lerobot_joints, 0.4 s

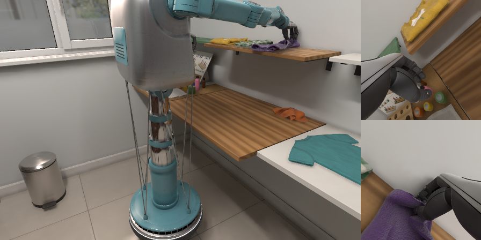R joints 81 7 -70 32 33 -37 41, 771 -150 1192, 41 0 -91, 91 -1 41, 7, tips 11 34 123, 21 54 125, 4 57 126. L joints 47 83 -55 128 52 -60 52, 411 353 1133, 0 0 -100, -100 0 0, 29, tips 15 -25 124, 21 -69 125, 4 -69 125. Torso joints 481. Base. Camera -446 -1019 1328, 44 80 -41, 87 -50 -2
{"right_j1.pos": 81.0, "right_j2.pos": 6.8, "right_j3.pos": -69.9, "right_j4.pos": 32.0, "right_j5.pos": 33.3, "right_j6.pos": -37.1, "right_j7.pos": 41.4, "right_grip.pos": 7, "right_thumb_x.pos": 11.1, "right_thumb_y.pos": 33.6, "right_thumb_z.pos": 123.5, "right_index_x.pos": 20.7, "right_index_y.pos": 53.7, "right_index_z.pos": 125.3, "right_middle_x.pos": 4.5, "right_middle_y.pos": 56.5, "right_middle_z.pos": 125.7, "left_j1.pos": 47.4, "left_j2.pos": 83.2, "left_j3.pos": -54.9, "left_j4.pos": 127.6, "left_j5.pos": 52.3, "left_j6.pos": -60.3, "left_j7.pos": 51.9, "left_grip.pos": 30, "left_thumb_x.pos": 15.2, "left_thumb_y.pos": -24.7, "left_thumb_z.pos": 124.3, "left_index_x.pos": 21.2, "left_index_y.pos": -68.6, "left_index_z.pos": 125.2, "left_middle_x.pos": 4.3, "left_middle_y.pos": -68.9, "left_middle_z.pos": 125.3, "t1.pos": 481.0, "forward.pos": 0.0, "left.pos": 0.0, "turn_left.pos": 0.0}

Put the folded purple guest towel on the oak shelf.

{"right_j1.pos": 80.0, "right_j2.pos": 9.5, "right_j3.pos": -70.8, "right_j4.pos": 38.0, "right_j5.pos": 30.5, "right_j6.pos": -38.9, "right_j7.pos": 45.5, "right_grip.pos": 20, "right_thumb_x.pos": 16.5, "right_thumb_y.pos": 30.9, "right_thumb_z.pos": 125.0, "right_index_x.pos": 21.2, "right_index_y.pos": 63.9, "right_index_z.pos": 125.2, "right_middle_x.pos": 4.4, "right_middle_y.pos": 63.5, "right_middle_z.pos": 125.4, "left_j1.pos": 47.4, "left_j2.pos": 83.2, "left_j3.pos": -55.0, "left_j4.pos": 127.5, "left_j5.pos": 52.3, "left_j6.pos": -60.2, "left_j7.pos": 51.9, "left_grip.pos": 30, "left_thumb_x.pos": 14.9, "left_thumb_y.pos": -24.0, "left_thumb_z.pos": 124.4, "left_index_x.pos": 21.1, "left_index_y.pos": -69.3, "left_index_z.pos": 125.5, "left_middle_x.pos": 4.3, "left_middle_y.pos": -69.2, "left_middle_z.pos": 125.4, "t1.pos": 481.2, "forward.pos": -0.1, "left.pos": 0.0, "turn_left.pos": 0.0}
